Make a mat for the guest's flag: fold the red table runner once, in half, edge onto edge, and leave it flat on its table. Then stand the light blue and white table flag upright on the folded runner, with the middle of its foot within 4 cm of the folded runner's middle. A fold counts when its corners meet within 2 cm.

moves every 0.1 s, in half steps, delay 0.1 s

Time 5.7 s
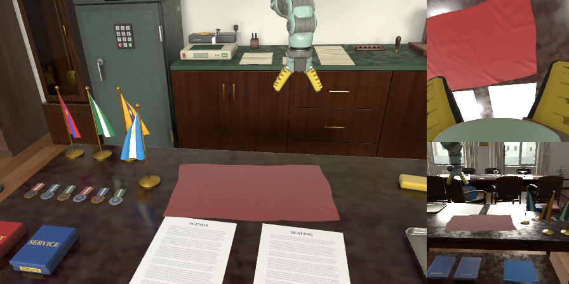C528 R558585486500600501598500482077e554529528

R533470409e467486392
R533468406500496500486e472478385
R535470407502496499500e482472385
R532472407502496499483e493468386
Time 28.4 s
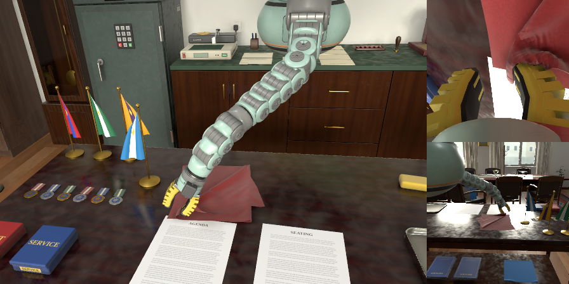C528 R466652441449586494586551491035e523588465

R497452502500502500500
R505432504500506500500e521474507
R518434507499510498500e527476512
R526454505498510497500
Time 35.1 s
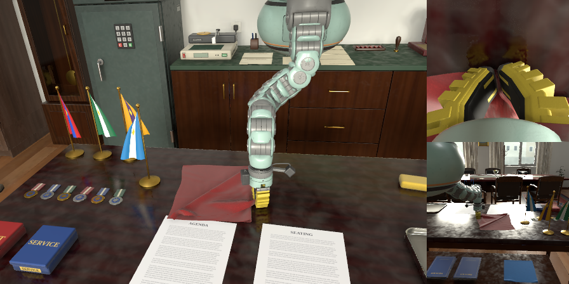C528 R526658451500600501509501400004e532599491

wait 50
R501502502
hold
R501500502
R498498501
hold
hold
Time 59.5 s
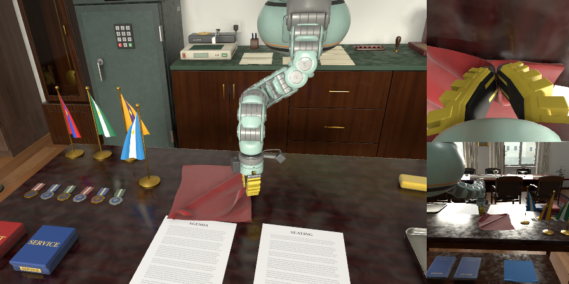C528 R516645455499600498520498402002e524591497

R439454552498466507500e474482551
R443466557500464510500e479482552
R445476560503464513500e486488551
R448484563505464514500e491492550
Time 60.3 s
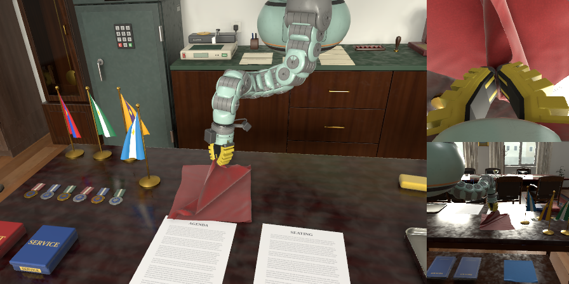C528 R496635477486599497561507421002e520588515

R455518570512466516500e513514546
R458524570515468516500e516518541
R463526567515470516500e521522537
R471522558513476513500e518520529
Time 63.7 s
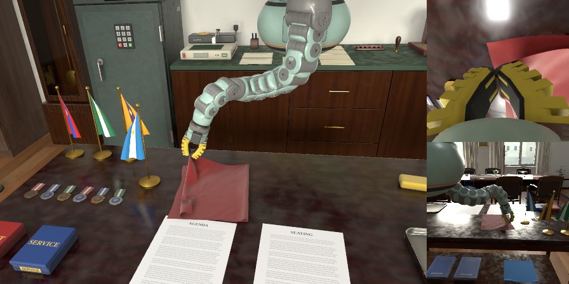C528 R472646507464593504593536491002e524597529

R495530506501500517532
R497518502
hold
hold
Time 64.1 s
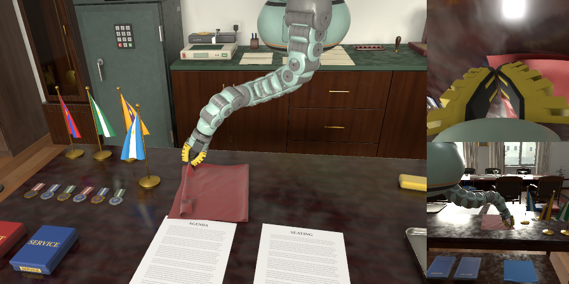C528 R471653508454589505588546491004e528601530

hold
R501500502
hold
hold
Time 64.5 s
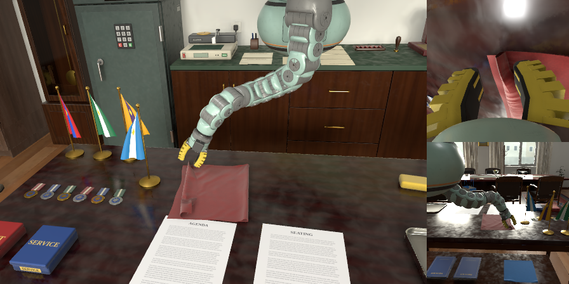C528 R471653508454589504588547491035e528601530

hold
hold
R497476500
R493450498500502500503
R492432486497512500500
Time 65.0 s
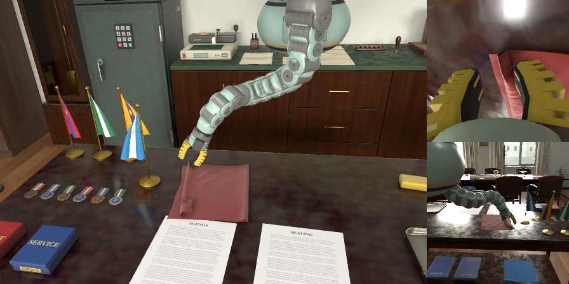C528 R471650508454589505588546491035e528601530

R499436473495526496510
R510458451490542490500
R521482436485556487508
R525498425483562485500
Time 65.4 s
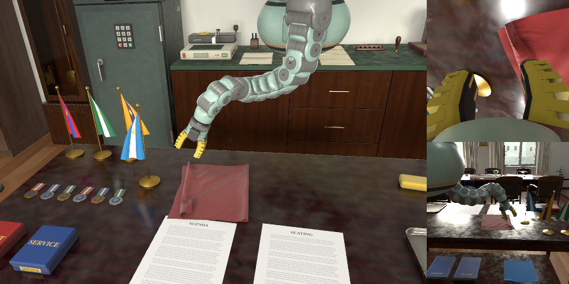C528 R472639500460591510584541465053e523596522

R528502425483564485506
R525502425483564485500
R527502426483562485507
R525500425482562486500
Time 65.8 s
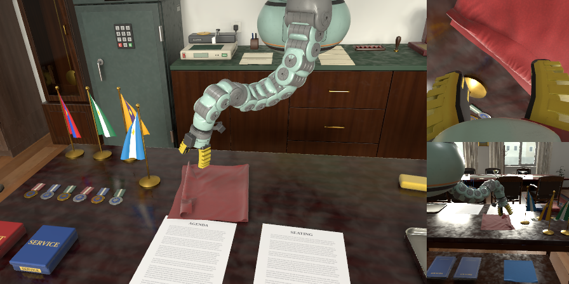C528 R477640486473595513567528431064e520597509

R528502428483562485507
R527500426482562486500
R527502426483562485508
R525502428483562485500
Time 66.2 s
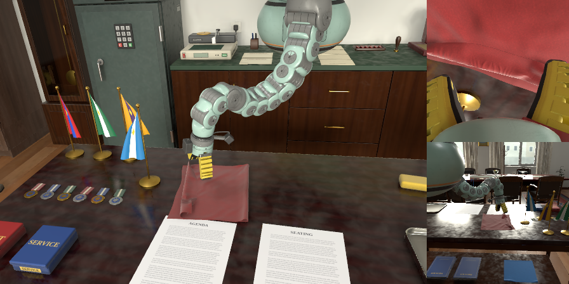C528 R483640470489599509527512405081e519595490

R525500430482560486506
R522500443484550489500
R515500458489538493500
R510502477494522495500
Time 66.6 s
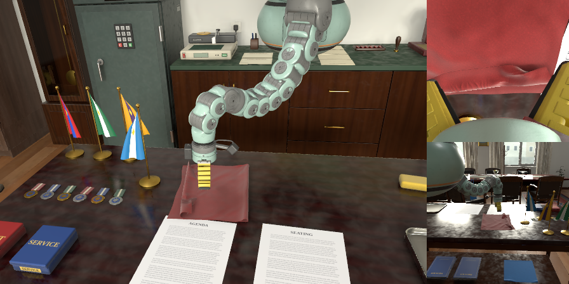C528 R486640458498600502496502400087e518593484

R503500490
hold
hold
hold
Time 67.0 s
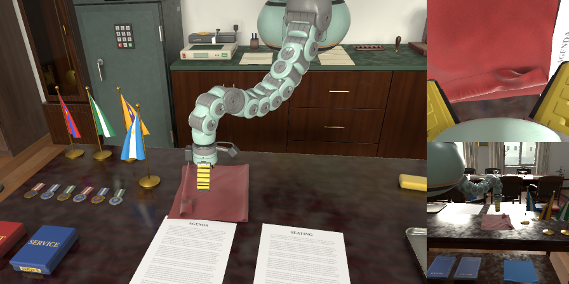C528 R487640456500600500489500401087e518593482

R500504500
R500518500e498516501
R500536500e498532501
R501550502e500544500
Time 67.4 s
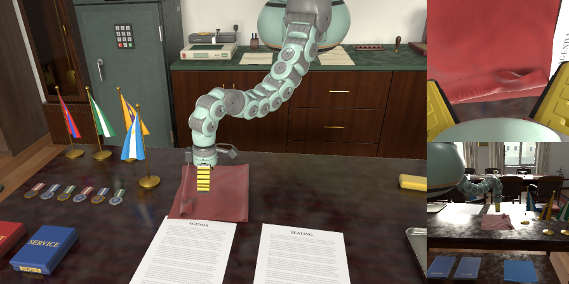C528 R487644456500600500489500401087e518596482

R500546500e502542499
R499538498e500540500
R499536498e497540500
R500530500e497538500
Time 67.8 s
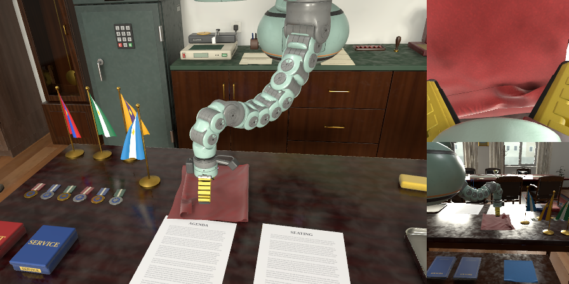C528 R487653456500600500489500401087e518604482

R502518499e499524498
R500504500
hold
R500500500502500499500
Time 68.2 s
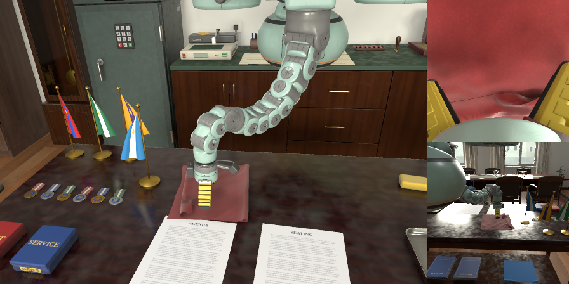C528 R487655456499600500489500401087e518607482

hold
hold
R496514501
R488526501
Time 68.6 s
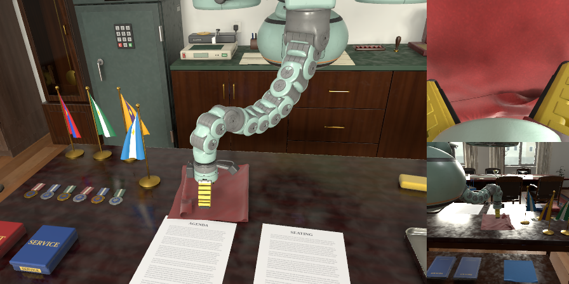C528 R487655456500600500489500401087e518607482

R477524503
R467512503
R461504505500500503500
R461502505
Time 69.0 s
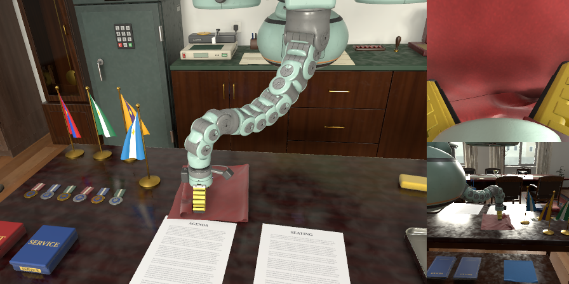C528 R481659457500600501489501401087e514605481

R460498503499500506500
R458498505501498507500
R460498503501498512500
R464498503500500513500
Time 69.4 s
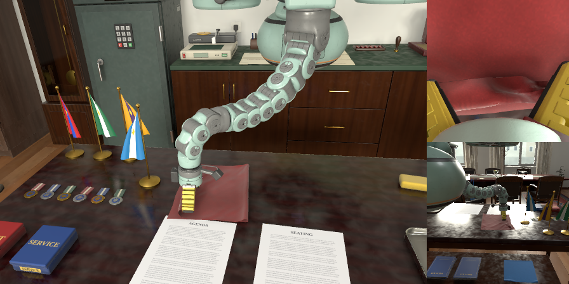C528 R472659458495600501490500401087e510601479

R481500502
R491498502501500504500
hold
hold
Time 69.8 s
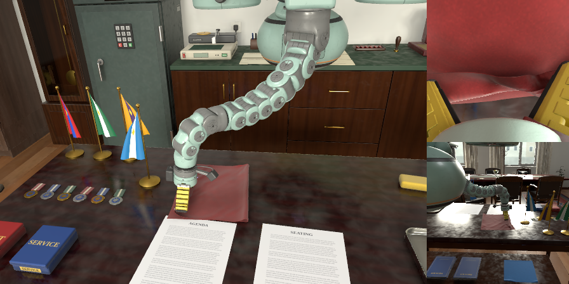C528 R470659458492600501490501401087e509600478

hold
R488502501498500504500
R477502503499502508500
R470500503501502512500
R468498502501500514500
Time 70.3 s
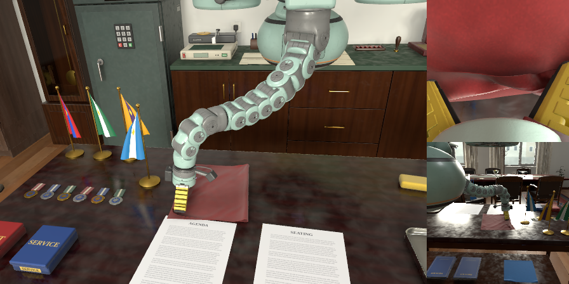C528 R468659459489599501489500401087e509600478

R470498503501500514500
R469498506502500516500
R472498504501500517500
R478498502501500514500
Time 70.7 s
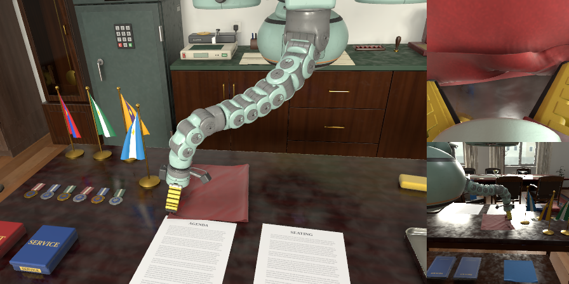C528 R461658459478597502489500401087e508598477

R488500501
R496500498501500504500
R500500500
hold
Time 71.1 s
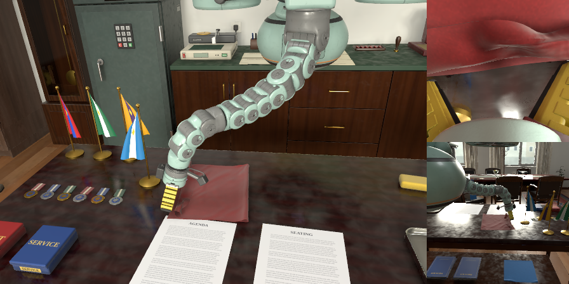C528 R458658459472596503489500401087e508599476

hold
hold
R504480499500500500494
R508460501499496498484
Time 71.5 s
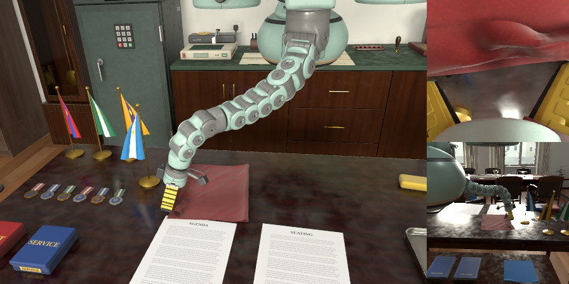C528 R458658459472596503489500401087e509599477

R514454502502480496500
R516464505505464494474
R519480505507450492500
R520492510508442491475
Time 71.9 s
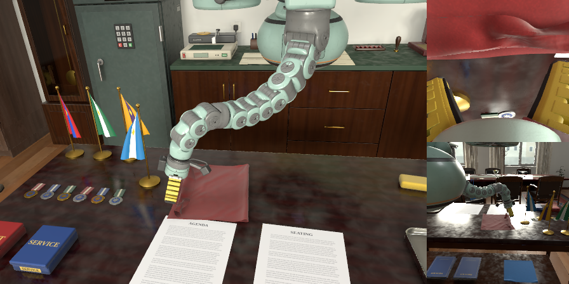C528 R462650460475597501506502400073e510601482

R520498510508438491500
R519498508508438491481
R519498508508440491500
R520498510509440488485
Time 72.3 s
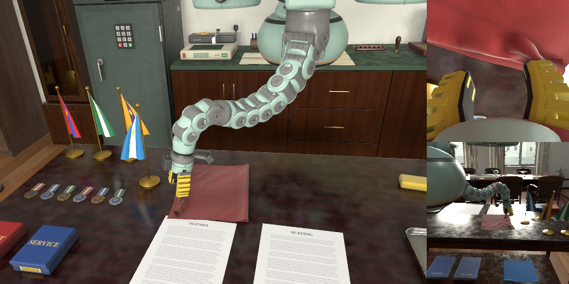C528 R465649462480598496542505409047e510602485

R521500511509438488500
R520498510508438491483
R522500508508438491500
R522500508508440491484
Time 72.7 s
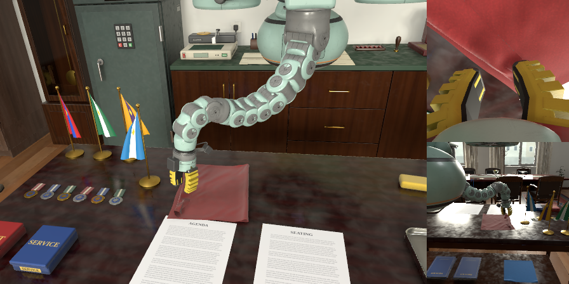C528 R469649463489599496576505436030e509601487

R519500508508440491500
R521504507508442491500
R520516503507450492500
R517524499505464494500
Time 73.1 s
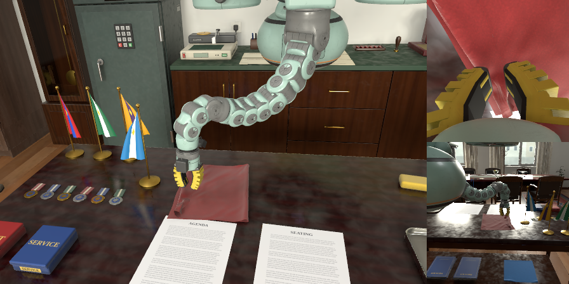C528 R474649465497600498596502472016e509601488

R510518500502480496500
hold
hold
hold
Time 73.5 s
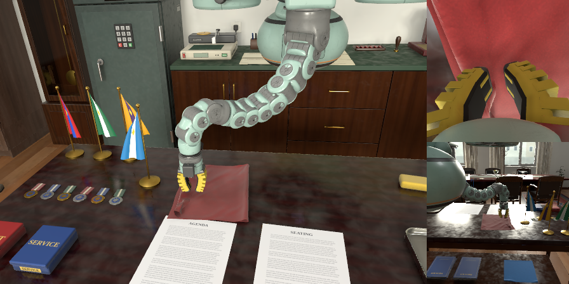C528 R476653465500600500599499490016e510602487

R502508499
R503516500
R504520499501500502500
R503518500
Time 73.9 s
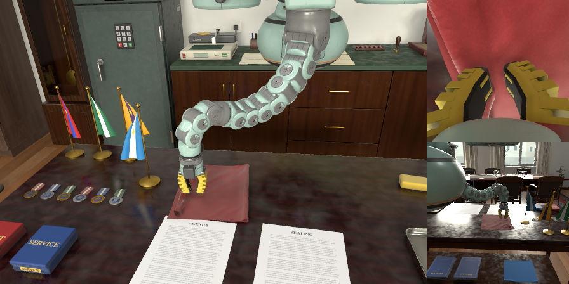C528 R476655465500600500599500489016e510604487

hold
hold
hold
hold
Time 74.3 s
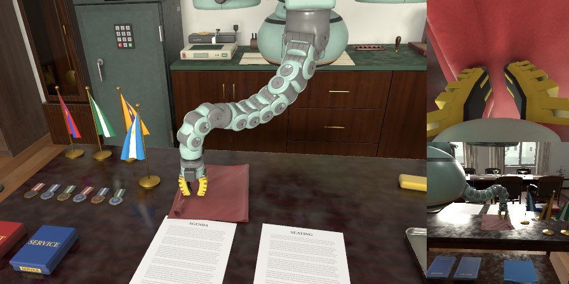C528 R477656465500600500599500489016e511604487

hold
R500502500
R500504500
R500504500
R500504500
R499504498
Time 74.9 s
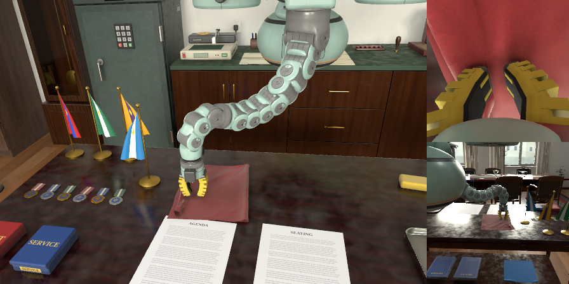C528 R477657465500600500599500489016e511605487

R500506500
hold
hold
hold
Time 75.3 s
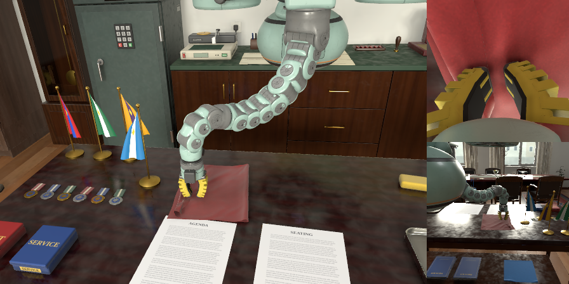C528 R476658465500600500599500489015e511605487

hold
R500504500
hold
hold
hold
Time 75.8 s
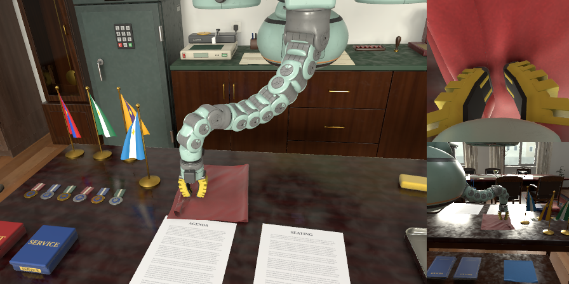C528 R476658465500600500599500489015e511605487

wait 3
R500504500500500500503
R498504501
R496504501500500500508
R494504502
R496504501500500500503
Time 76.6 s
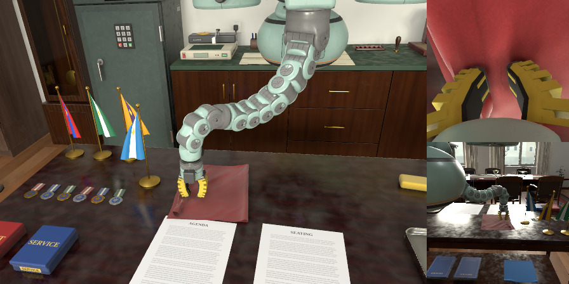C528 R476658465500600500599500489024e510604486

R494506502
R496506501
R494506502500500500503
R494506502500500500508
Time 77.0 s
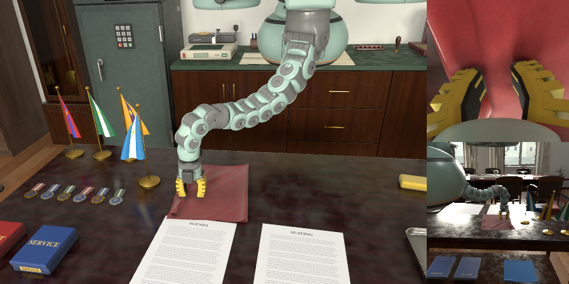C528 R475658465500600500599500489029e510603486

R497508502
R497508502500500500503
R495508504
hold
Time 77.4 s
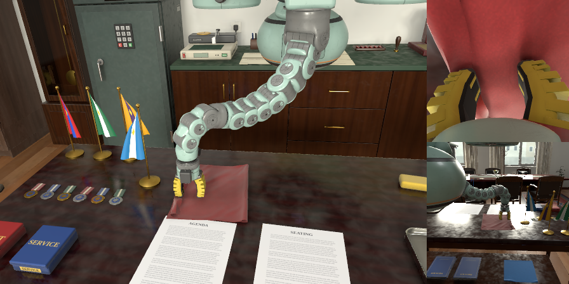C528 R473658465499600500599501489043e509602485

R500506503
hold
hold
hold
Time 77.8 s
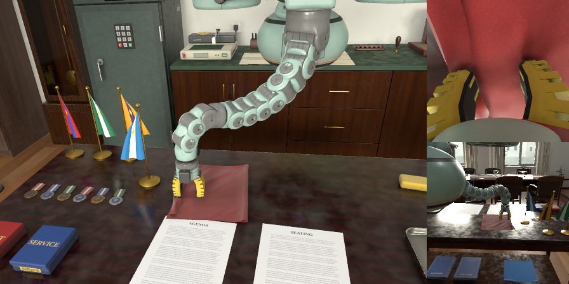C528 R473658465499600500599501489044e509602485

R500506503502500499503
R497508502
R495508504500500500508
R495508504
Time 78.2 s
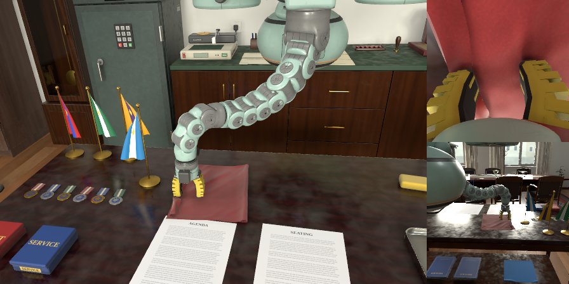C528 R472658465500600500599500489046e508601485

R497506502500500500506
R497506502
R497508502500500500504
R494508502
